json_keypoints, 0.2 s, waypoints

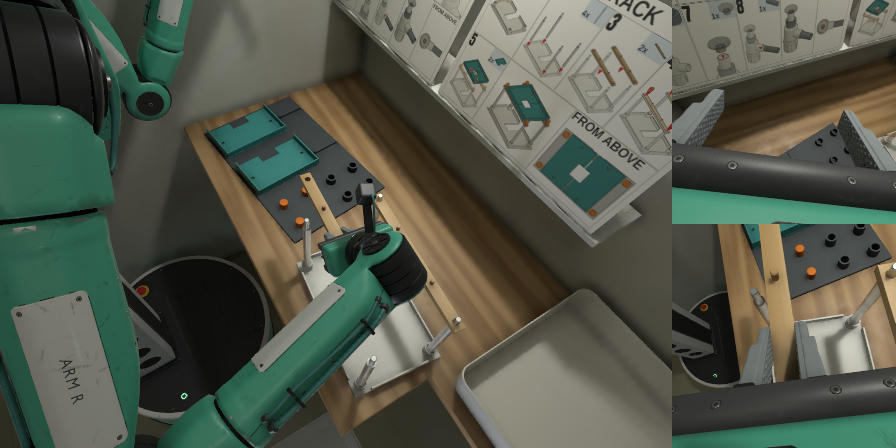R 362 -328 1031, 11 70 -70, 99 -14 1, 21. L 556 153 1233, 75 -45 -48, -54 -84 -6, 110. Base. Camera 137 -609 1610, 34 44 -83, 84 -54 6
{"right": {"points": [349.0, -412.1, 1115.5, 341.7, -324.8, 1031.0, 382.4, -330.7, 1031.3]}, "left": {"points": [465.4, 207.8, 1290.8, 520.2, 99.0, 1229.4, 590.9, 207.8, 1237.2]}, "base": [0.0, 0.0, 0.000]}

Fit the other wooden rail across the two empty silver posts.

{"right": {"points": [340.2, -433.5, 1117.4, 343.9, -347.5, 1033.2, 363.7, -350.5, 1033.4]}, "left": {"points": [465.7, 208.0, 1290.8, 520.5, 99.2, 1229.5, 591.2, 208.0, 1237.2]}}
